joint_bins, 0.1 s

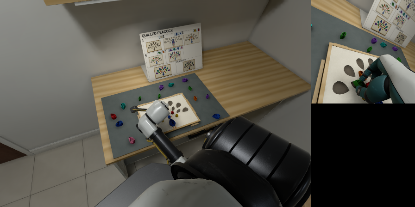R joints -10 6 115 -22 -79 48, 363 -329 47, 0 0 -100, 69 -73 1, 3, tips 15 35 124, 16 61 126, 7 44 68, -10 41 60, -22 40 55. Torso joints 386. Base. Head -40 52. Camera 54 -52 700, 46 -40 -80, -65 -76 1

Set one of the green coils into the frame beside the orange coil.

128 128 128 128 128 128 0 128 128 128 128 128 128 128 128 128 128 128 128 128 128 128 128 128 128 128 128 128
